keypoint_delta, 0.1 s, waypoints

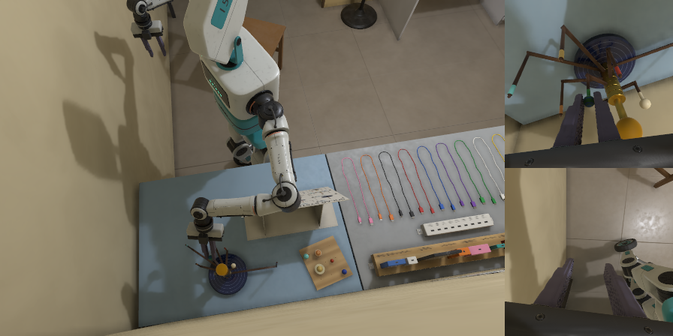R -516 1094 1109, 0 100 0, 100 0 5, 52. L -230 1231 169, 0 87 -50, 100 -5 -8, 18. Base. Camera 1395, -5 91 41, 100 5 0

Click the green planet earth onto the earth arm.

R499500499501499499501499499 L502500498484503506519501503 B499500500
